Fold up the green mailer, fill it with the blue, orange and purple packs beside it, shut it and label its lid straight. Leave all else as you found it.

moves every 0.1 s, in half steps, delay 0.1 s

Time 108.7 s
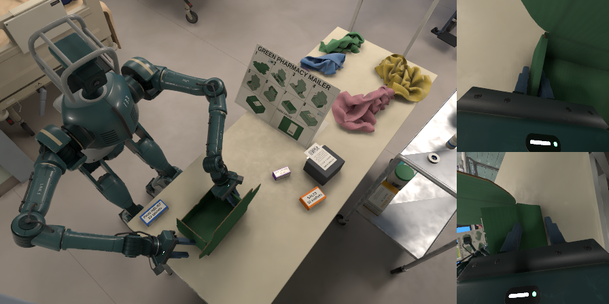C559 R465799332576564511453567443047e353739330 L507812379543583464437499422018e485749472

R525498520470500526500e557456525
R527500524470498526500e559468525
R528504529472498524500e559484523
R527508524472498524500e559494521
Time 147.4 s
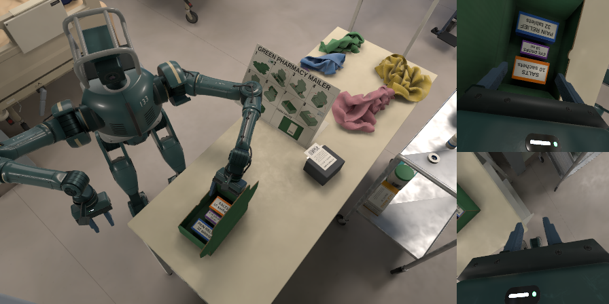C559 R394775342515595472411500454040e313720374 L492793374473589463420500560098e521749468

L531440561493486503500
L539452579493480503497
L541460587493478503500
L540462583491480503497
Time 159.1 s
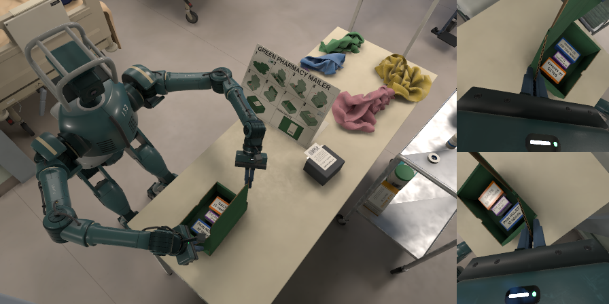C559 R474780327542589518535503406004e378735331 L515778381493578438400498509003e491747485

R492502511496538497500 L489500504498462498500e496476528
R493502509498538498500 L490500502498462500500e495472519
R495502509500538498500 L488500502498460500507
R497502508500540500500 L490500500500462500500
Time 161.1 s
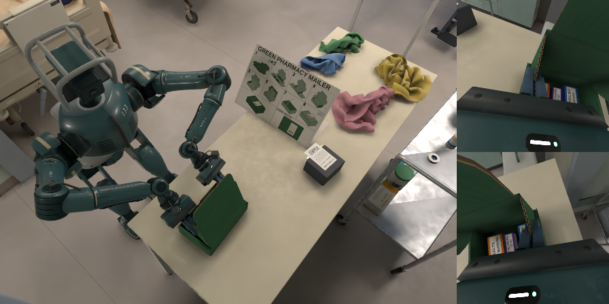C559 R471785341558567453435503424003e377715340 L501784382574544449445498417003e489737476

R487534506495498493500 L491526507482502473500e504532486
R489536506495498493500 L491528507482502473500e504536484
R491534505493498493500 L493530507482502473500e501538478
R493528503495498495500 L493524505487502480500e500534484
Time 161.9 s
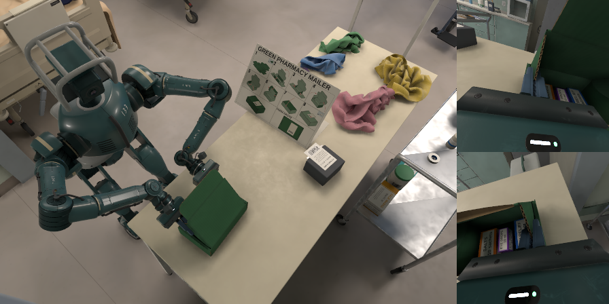C559 R467792344566556450438503422002e377723335 L498790384581510442442497419003e490748471

R500506498501502504513 L500506498502500502490
hold
hold
hold
R495494505
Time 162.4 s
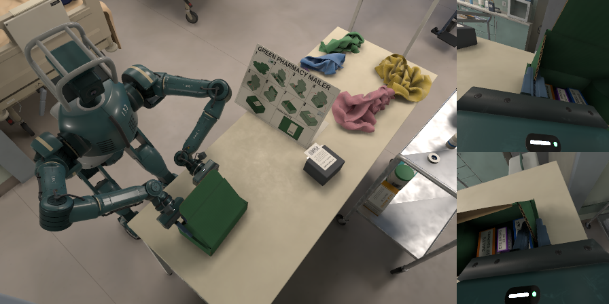C559 R467793343565557450437502422015e378723335 L498790384581509442442497419002e490748471

R482486513
R466472523500498500500
R448458535500496502500
R443452530497490506500e449458502
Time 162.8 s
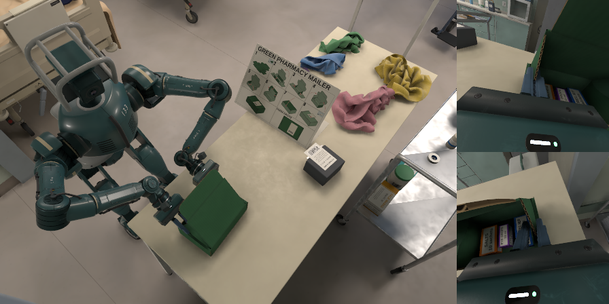C559 R463790346565557450438502422015e375721335 L498790384581509442442497419002e490748471

R453456513496482514500
R466460497493476519536
R471462490493474521500
R474464488493472521500e433492490
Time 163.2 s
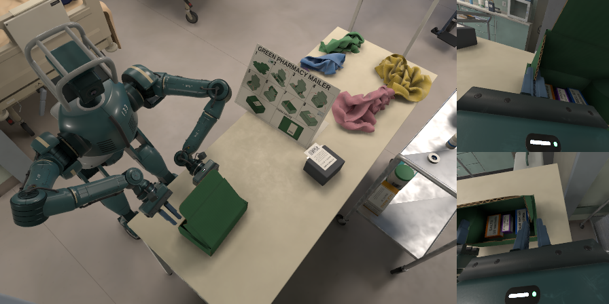C559 R453780350566561456448495415017e362713335 L498790384581509442442497419002e490748471

R475464488491470521500e437502486
R478464487490470523500
R483462489490470523500
R491462491491472521500
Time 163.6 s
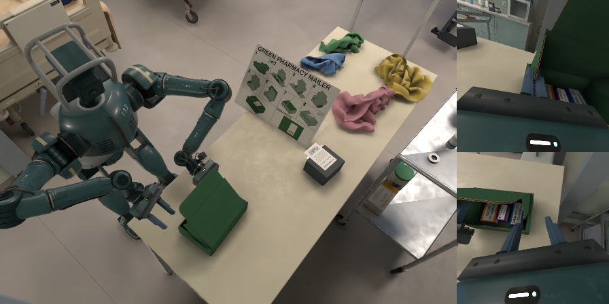C559 R447772347564569466469482407052e349711333 L498790384581509442442497419002e490748471

R500460490491472521500
R505460491490470523500
R511462494492470523500
R517460496493470521500
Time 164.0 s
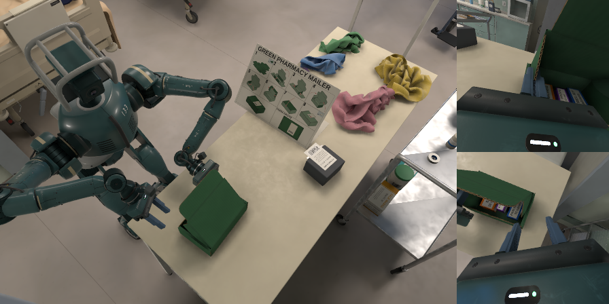C559 R446764345558577474493473404051e345709334 L498790384581509442442497419002e490748471

R519460495491470521500e526488512
R523462497491470521500
R526464502491470521500
R532472513490470523500
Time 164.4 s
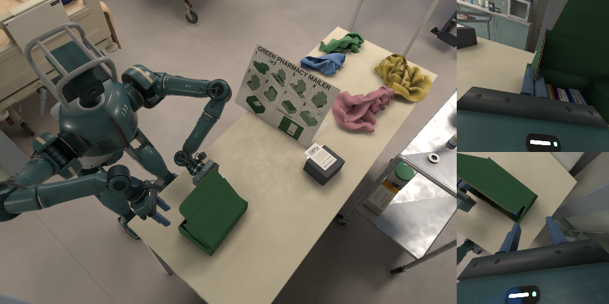C559 R450755345550584481519468407051e350707336 L498790384581509442442497419002e490748471

R542482527491472521500
R552492542491472521504
R561500552491470521500
R564504558491470521500
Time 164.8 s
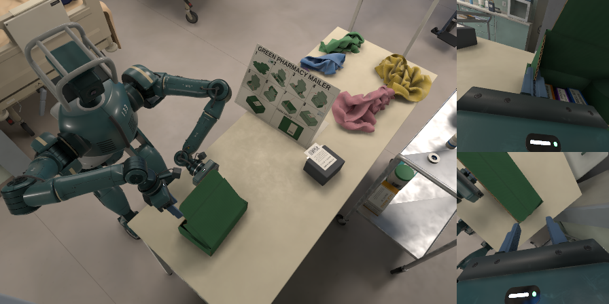C559 R459751350539591485544468416056e364706341 L498790384581509442442498419002e490748471

R564504560491472521500e594502559
R564504560491472521500e593506569
R564504558491472519500
R555504549491476517500
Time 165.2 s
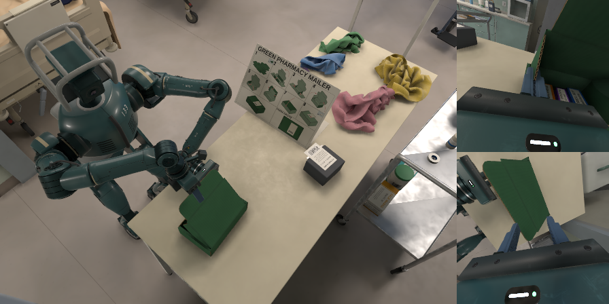C559 R473751363527595487566472430055e385706353 L498790384581509442442498419002e490748471

R539504534494482511500
R523508520497488508500
R511516506499496504500
R502534500501500504500
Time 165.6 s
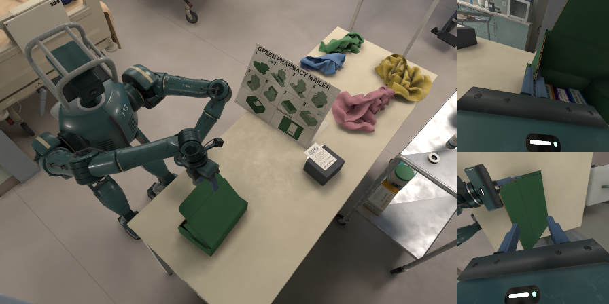C559 R482752371519597486578476442055e398711365 L498790384581509442442498419002e490748471

R498550500505500505500
R496560501507500507500
R493564505507500509500
R493566505505500509500
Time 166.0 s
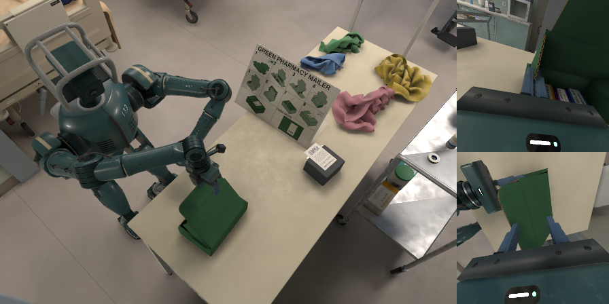C559 R482762371515598489579481441055e400715363 L498790384581509442442498419002e490748471

R502570498503502505500
R512568490
R521554483
R520536485498500498500
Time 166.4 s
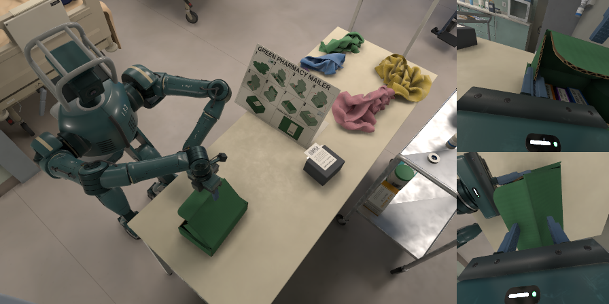C559 R481774372510599492579487440056e402720360 L498790384581509442442498419002e490749470

hold
R500506500
R489500508
R482496513
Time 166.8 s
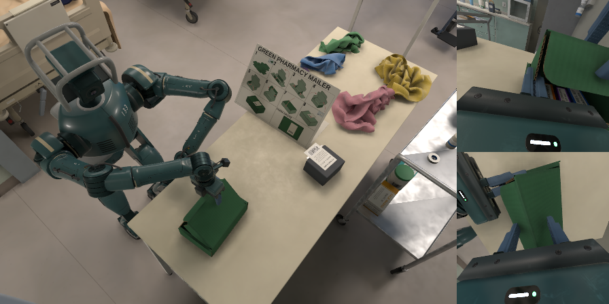C559 R483778370511599492579487441056e403723360 L498790384581509442442498419002e490749470

R477494517
R482496513e486480496 L500502500501500504514
hold
hold
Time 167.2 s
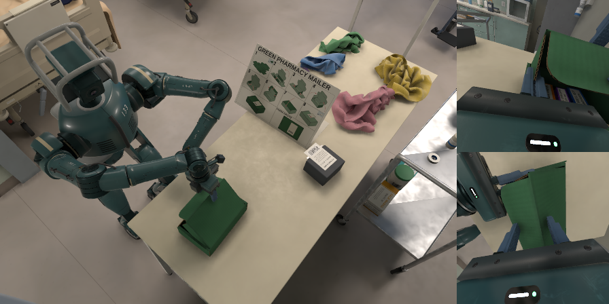C559 R479777373512599491579485441056e400719358 L497791384580509441441497419002e490749470

R500500500
L502500500500500500500
hold
L493500507
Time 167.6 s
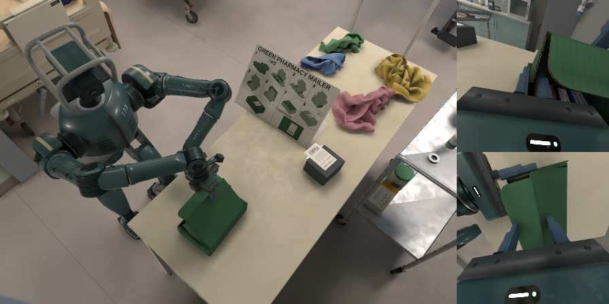C559 R478777374511599492579486441056e400719358 L498791384581510442442497419016e490748471

L478498515
L463494529
L451492543e501496506
L464494551500500500540e503492519
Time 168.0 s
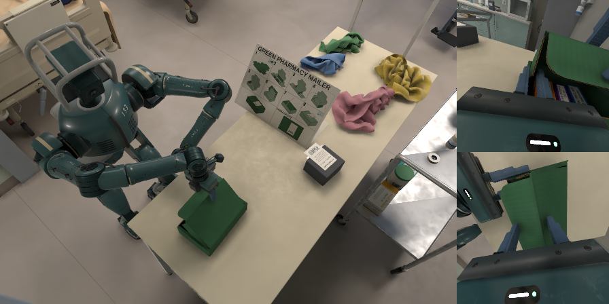C559 R478777374511599492579486441056e400719358 L493790387581511442442497419016e490749472

L493496547500500500540e505496535
L518500541503500505540e505488549
L528502531508500511540
L531504523511502520540
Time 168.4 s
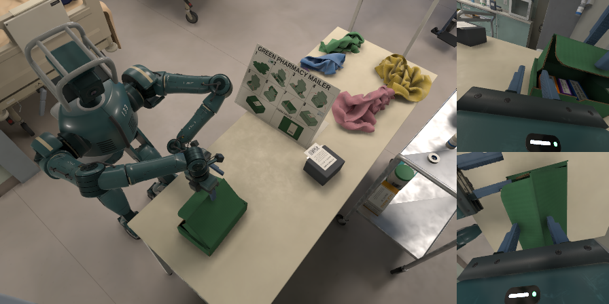C559 R478777374511599492579486441056e400719358 L490789398580512442441498419038e491747479

L532506517514502526540
L534506517518502531540
L532506515520502531540e491466559
L531506511518504531500e487468545
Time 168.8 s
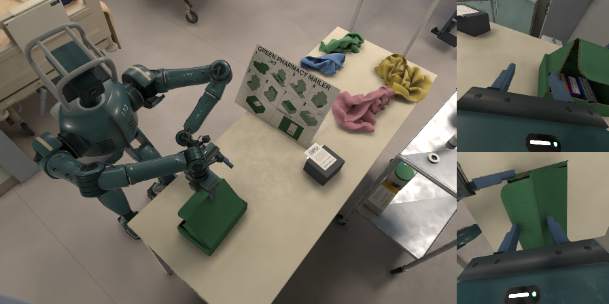C559 R478777374511599492579486441056e400719358 L497790402576533443441496419074e491742492

L530508505514504526500
L527510494509502518500
L526510478505500509500
L522514473
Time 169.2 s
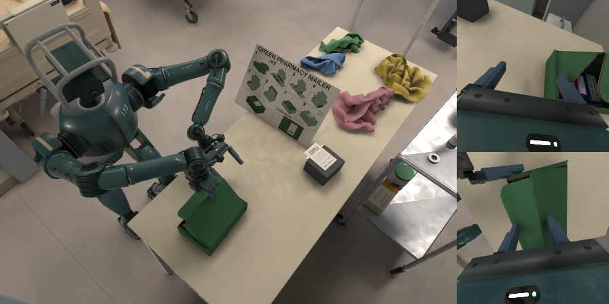C559 R478777374511599492579486441055e400719358 L504792403566552446440493420105e489737499

L517522478
L510524487
L503528494
L500524498e502504488
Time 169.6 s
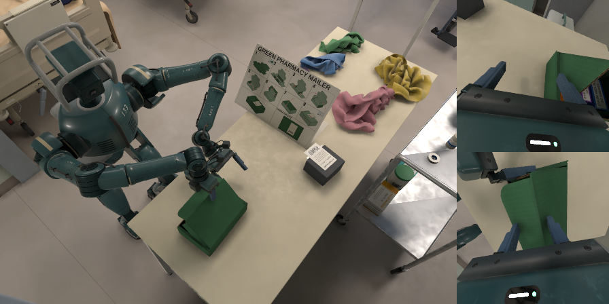C559 R478777374511599492579486441055e400719358 L507796398566553447441493420104e490739495

L500524502e501502492
hold
hold
hold
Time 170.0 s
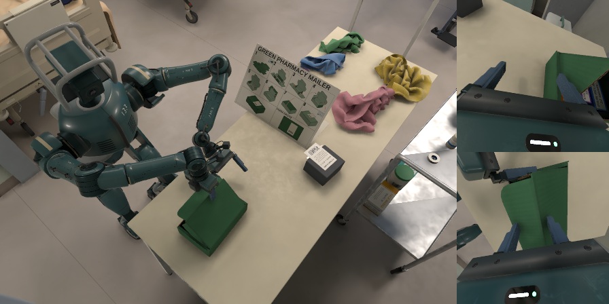C559 R478777374511599492579486441055e400719358 L507797398566551445441490420105e490740495

R510512487500502500500
R517520478500504500496
R515522478497502495500
R510520487493502491484
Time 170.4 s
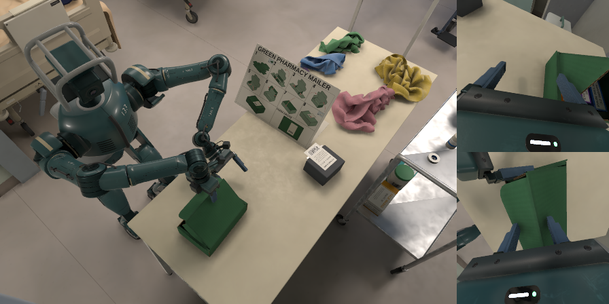C559 R479779372511599492578486439054e401720358 L507797398566551444441490420105e490740495

R501524496486502484500
R491532503481500477500
R487538506478500472500
R489542504478502472500
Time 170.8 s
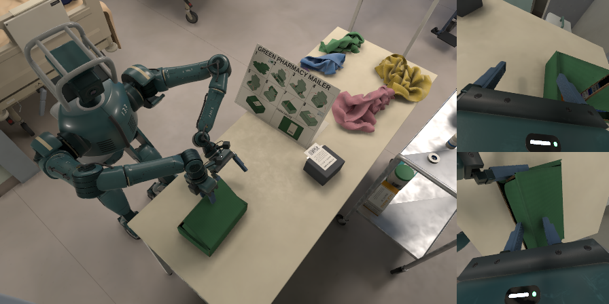C559 R479783372523596483576471441039e398717356 L507797398566551444441490420105e490740495

R489544504478502474500
R491542503481500477500
R494530501488500486500
R496516499498500498512
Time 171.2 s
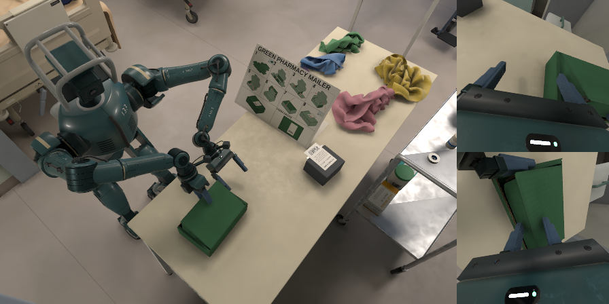C559 R477791374541585468567448448040e395712359 L507797398566551445441490420105e490740495

R493514503508500511500
R489520506517500521518
R489522506520500525500e508524485
R491524507522500528500
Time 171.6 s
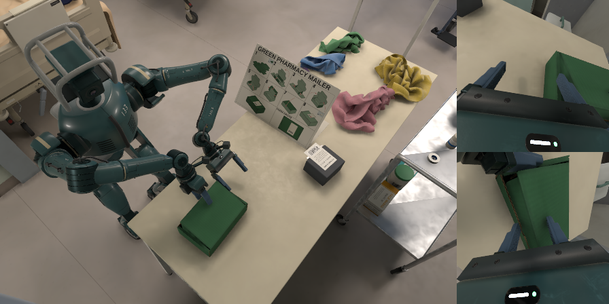C559 R475793375537588472570453446058e395713357 L507797398566551444441490420105e490740495

R491526507518500525500
R493530505517500523500
R495534503513500518500
R498530502509500509500
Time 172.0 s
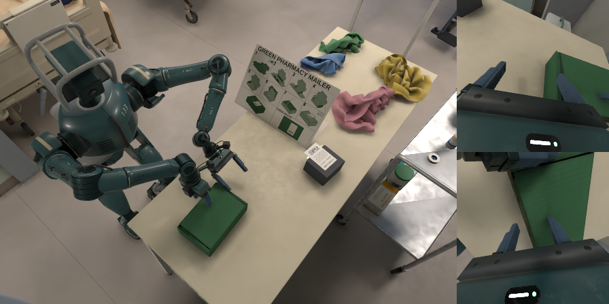C559 R473798376519597485576475440058e399721355 L507797398566551444441490420105e490740495

R500520500503500505500
R500510500
hold
hold
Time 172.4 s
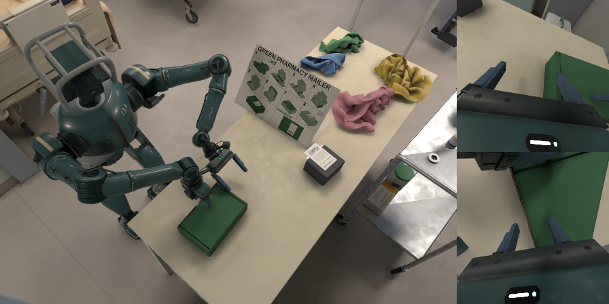C559 R473800376517598486577478440058e399722354 L507797398566551444441490420105e490740495

hold
R500496500 L500508502
R500482500 L500494502
R500456500 L500468502
R500440502 L500442502
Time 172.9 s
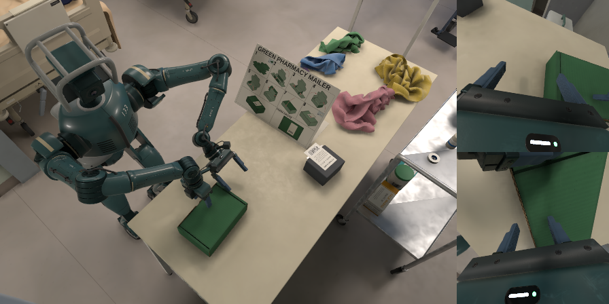C559 R473798376516598487577479440058e399722355 L507796398565553446441492420105e490739495

R500446502 L500444502e491466509
R500466500 L500464500
R500484498 L500484498
R500494500
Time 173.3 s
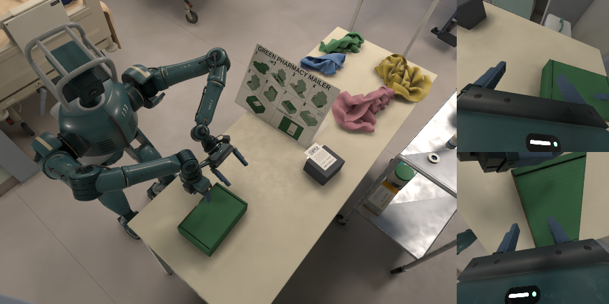C559 R473788376517598487577479440058e397718355 L507786398566553447441493420105e488733497

hold
hold
L520504515511506492460
L540506530523510483460
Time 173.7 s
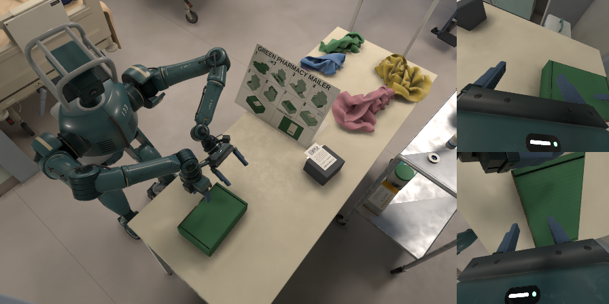C559 R473788376516598487577479440058e397717355 L508785398566553447440494420105e488733497

L547506537529512480460
L545506535529512480460e497510530
L545506535529512480460e499522532
L547508535527512480460e498520528
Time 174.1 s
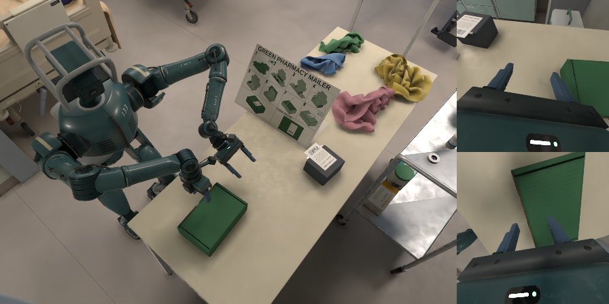C559 R473788376516598487577479440058e397717355 L518787406569554452434520427072e487733503

L547506535527512480460e496512526
L547506537529512480465e496514526
L545506535529512480500e496516524
L545506535527512480500e497520522
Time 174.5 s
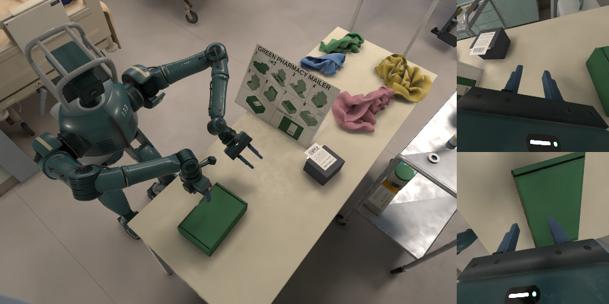C559 R473788376516598487577479440058e397717355 L528788413573553457433544440036e487737509

L545506535527512480500e496522526
L545504535527512480500e495514521
L547504535529512480500e495514519
L547504535529512480500e495516521
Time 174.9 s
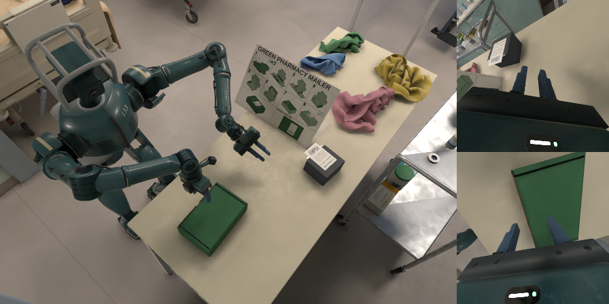C559 R473788376516598487577479440058e397718355 L538789421577550460436565458024e486741514

L545506535527510480500e495514519
L545504535527512480500e495516517
L545504535529512480500e495518517
L545504535527512480500e496514514
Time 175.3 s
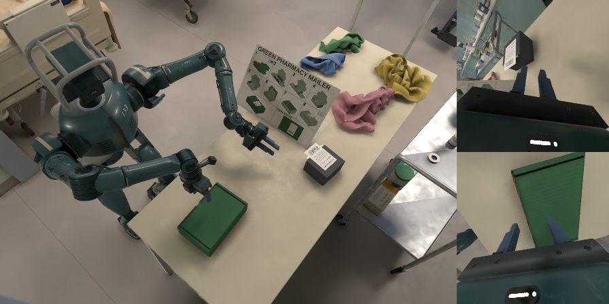C559 R473788376516598487577479440058e397717355 L548790428581546463445581479024e485744518

L545506535527512480500
L546504533527512480500
L545504535529512480500e497516510
L544504533527512480500e497516510
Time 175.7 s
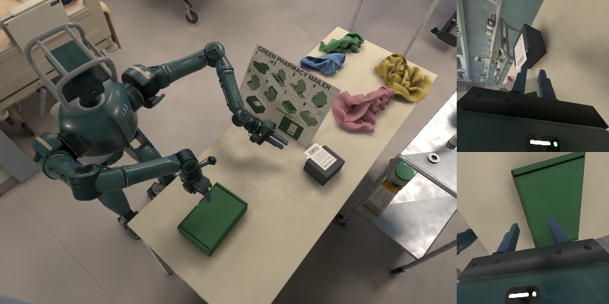C559 R473788376516598487577479440058e397717355 L558791435584541465457590502024e484746521

L545504535527512480500
L546504531527512482500
L556512517520508485500e508514487
L563518499514506490500
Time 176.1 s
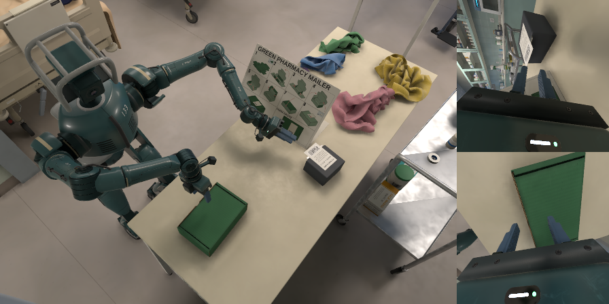C559 R473788376516598487577479440058e397717355 L568792442587536465471593523024e483748523

L556520490507502495500
L543514486
L520508491
L505502497
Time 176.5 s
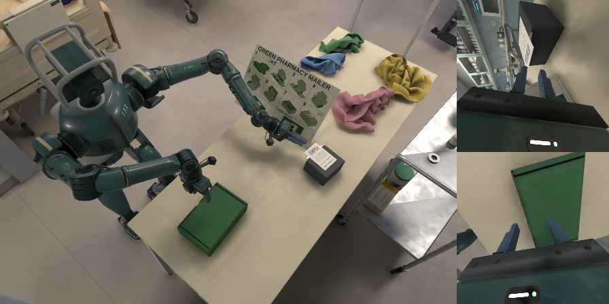C559 R473788376516598487577479440058e397717355 L579796440587534465475593528024e487751515

L500498500
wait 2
L500500500
L503500496
L507500491
